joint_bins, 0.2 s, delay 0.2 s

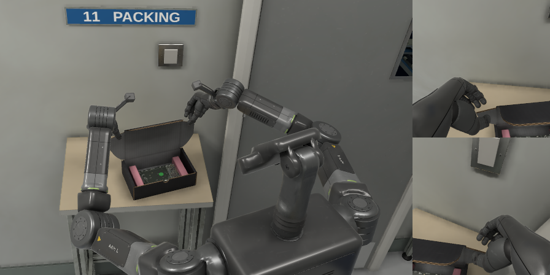R joints 86 25 -71 73 56 -65 71, 679 -82 1036, 12 42 -90, 97 -26 1, 23, tips 15 28 125, 21 67 125, 4 66 125, -12 65 122, -27 69 109. L joints 67 22 -30 73 39 -79 46, 681 174 1035, 12 -42 -90, -97 -25 -1, 21, tips 15 -29 125, 21 -64 126, 4 -65 125, -13 -65 122, -28 -68 110. Torso joints 285. Base. Camera -492 490 2008, 68 -38 -63, -42 -90 8

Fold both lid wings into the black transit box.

125 128 127 130 123 129 131 23 128 131 128 128 126 128 128 125 128 128 125 128 128 126 128 124 128 128 128 129 132 126 14 128 125 128 128 131 128 128 131 128 128 131 128 127 131 128 128 128 128 128
